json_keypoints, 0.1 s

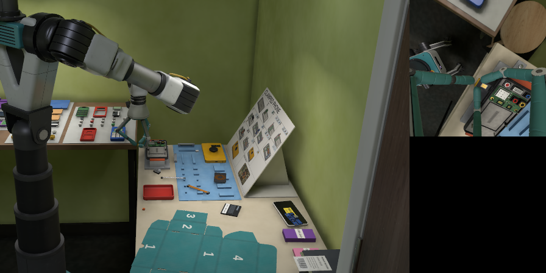R 483 -31 813, 0 0 -100, 65 -76 0, 14, tips 0 -13 165, 13 6 166, -12 6 166. Base. Camera -912 -1261 1677, 77 50 -39, 56 -82 4
{"arm": {"points": [482.8, -31.7, 933.4, 471.8, -18.3, 813.4, 494.0, -44.5, 813.4], "thumb": [0.0, -13.2, 165.5], "index": [12.5, 5.9, 166.5], "middle": [-12.3, 5.9, 166.3]}, "base": [0.0, 0.0, 0.000]}

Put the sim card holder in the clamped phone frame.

{"arm": {"points": [484.5, -33.3, 932.5, 475.1, -21.5, 812.4, 495.1, -45.6, 812.6], "thumb": [0.0, -13.3, 165.5], "index": [9.7, 5.5, 165.5], "middle": [-9.4, 5.6, 165.3]}, "base": [0.1, -0.1, 0.000]}
